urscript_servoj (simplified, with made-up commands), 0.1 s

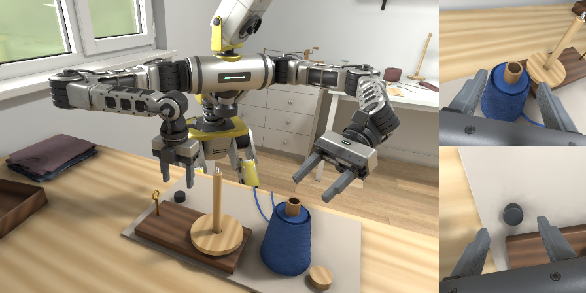R joints 96 66 -96 125 92 -88 100, 354 -248 74, -1 1 -100, 66 75 0, 62. L joints 94 23 -96 64 142 -44 122, 606 -23 178, 21 -84 -50, -97 -23 -1, 64. Torso joints 275. Base. Camera 974 -346 495, -84 29 -46, 32 95 2
right: servoj([1.6719, 1.1506, -1.6713, 2.1782, 1.6097, -1.5367, 1.7404])
right: rq_move(112)
left: servoj([1.6341, 0.4096, -1.6701, 1.1167, 2.4738, -0.7691, 2.1252])
left: rq_move(106)
set_torso([0.275])
set_base([0.000, 0.000, 0.0000])

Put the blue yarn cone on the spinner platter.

right: servoj([1.6696, 1.1514, -1.6729, 2.1807, 1.6036, -1.5347, 1.7400])
left: servoj([1.6339, 0.4079, -1.6713, 1.1164, 2.4723, -0.7665, 2.1265])
